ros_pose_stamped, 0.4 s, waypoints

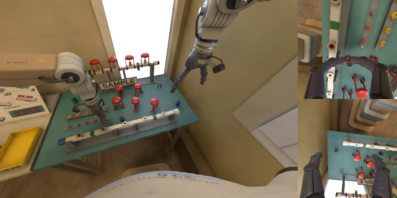R 385 -223 312, 0 0 -100, -22 98 0, 126, tips 0 -74 146, 0 74 147. L 405 186 118, 0 0 -100, 94 34 0, 12, tips 0 16 130, 0 -13 131. Base. Camera 97 -12 588, 65 -10 -75, -15 -99 0
right_pose: {position: {x: 0.3846, y: -0.2226, z: 0.3117}, orientation: {x: -0.110, y: 0.994, z: 0.002, w: 0.002}}
right_gripper: {position: 0.1261}
right_thumb: {thumb_x: 0.0000, thumb_y: -0.0744, thumb_z: 0.1461}
right_index: {index_x: 0.0000, index_y: 0.0737, index_z: 0.1467}
left_pose: {position: {x: 0.4051, y: 0.1861, z: 0.1179}, orientation: {x: 0.575, y: 0.818, z: 0.003, w: 0.000}}
left_gripper: {position: 0.0123}
left_thumb: {thumb_x: 0.0000, thumb_y: 0.0160, thumb_z: 0.1304}
left_index: {index_x: 0.0000, index_y: -0.0129, index_z: 0.1311}
base: {forward: 0.0000, left: 0.0000, turn_left: 0.000}

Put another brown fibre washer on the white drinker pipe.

right_pose: {position: {x: 0.3847, y: -0.2230, z: 0.3115}, orientation: {x: -0.110, y: 0.994, z: 0.002, w: 0.002}}
right_index: {index_x: 0.0000, index_y: 0.0736, index_z: 0.1468}
left_pose: {position: {x: 0.3752, y: 0.0975, z: 0.1324}, orientation: {x: 0.642, y: 0.766, z: 0.002, w: 0.001}}
left_gripper: {position: 0.0000}
left_thumb: {thumb_x: 0.0000, thumb_y: 0.0103, thumb_z: 0.1271}
left_index: {index_x: 0.0000, index_y: -0.0044, index_z: 0.1265}
